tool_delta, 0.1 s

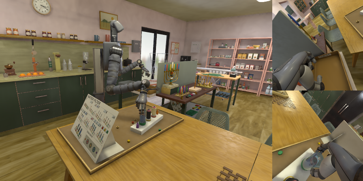R 66 447 1020, 0 100 0, -30 0 -96, 55, tips 15 12 124, 24 82 126, 6 82 126, -10 40 60, -22 40 55. L 136 343 1908, 0 100 0, -92 0 38, 28, tips 16 -17 107, 16 -77 108, 6 -44 74, -10 -41 66, -21 -39 59. Base. Camera 1361, 1 27 96, 100 -3 0

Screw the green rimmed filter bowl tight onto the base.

R500500500500500496503t500499500i500502500m500501500r500500502l501500502 L500500500500500500499t500500500i500501500m500500500r500500499l500500500 B500500500
